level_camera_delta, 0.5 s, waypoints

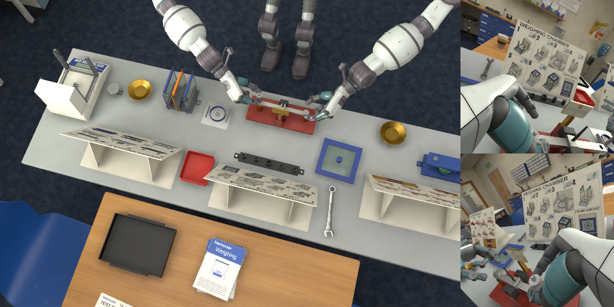R 9 1788 910, 81 59 1, -1 2 -100, 8, tips 21 37 153, 24 76 155, 9 55 78. L 219 1809 853, -81 58 10, 11 -3 99, 26, tips 21 -26 153, 22 -90 154, 9 -54 93. Base. Camera 1933, -6 94 34, 100 6 0

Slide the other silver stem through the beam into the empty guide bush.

R501512499502500500492t502510498i501490497m500500500 L500500500500500500501t500500500i500500500m500500500 B500500500
